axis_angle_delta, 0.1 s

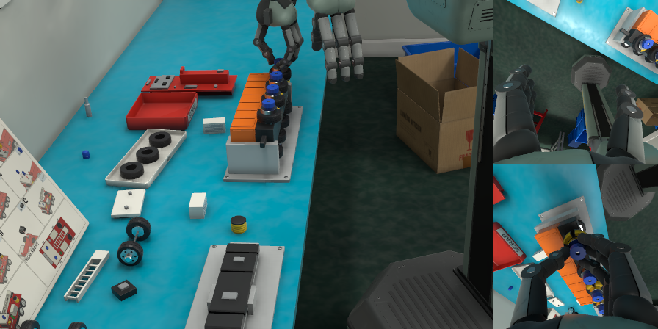R 404 -178 160, 1 1 -100, -79 61 0, 22, tips 0 -17 144, 23 12 145, 0 22 147, -23 11 145. L 421 242 318, 0 0 -100, 0 -100 0, 126, tips 0 76 145, 23 -74 147, 0 -74 147, -23 -74 147. Base. Camera 826 1428 808, -17 -86 -49, -97 24 -7

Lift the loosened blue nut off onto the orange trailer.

right position: 0.0 0.1 0.0; rotation: -0.01 -0.01 1.00 25.7; gripper: 0.7; thumb: 0.0 0.8 -0.3; index: 0.0 0.1 0.0; middle: 0.0 -1.0 -0.3; ring: 0.0 0.1 0.0
left position: 0.0 0.0 0.0; rotation: -0.25 -0.97 -0.01 0.1
base: 0.0 0.0 0.0
